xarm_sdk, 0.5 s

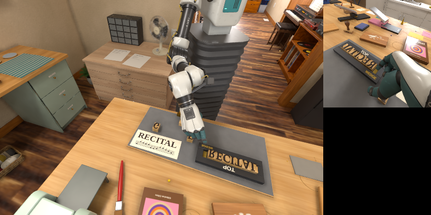R 582 -283 76, 12 46 -88, 98 -20 2, 32, tips 15 15 125, 15 79 125, 7 44 74, -10 40 63, -22 40 58. Base. Camera 887 -515 559, -70 14 -70, 18 98 2
arm.set_servo_cartesian([582.3, -282.7, 75.9, 178.5, -28.2, 78.9])
arm.set_gripper_position(279)
arm.move_thumb(15.1, 14.6, 124.6)
arm.move_index(14.9, 78.7, 125.3)
arm.move_middle(6.5, 43.7, 73.5)
arm.move_ring(-10.2, 40.4, 63.3)
arm.move_little(-21.9, 39.7, 57.5)
base.move(0.0, 0.0, 0.0)

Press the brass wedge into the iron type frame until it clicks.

arm.set_servo_cartesian([503.6, -300.5, 76.2, 178.9, -15.1, 108.9])
arm.move_thumb(15.1, 14.7, 124.6)
arm.move_middle(6.5, 43.7, 73.6)
arm.move_ring(-10.1, 40.4, 65.9)
arm.move_little(-21.4, 38.7, 59.5)
base.move(0.1, 0.0, 0.0)
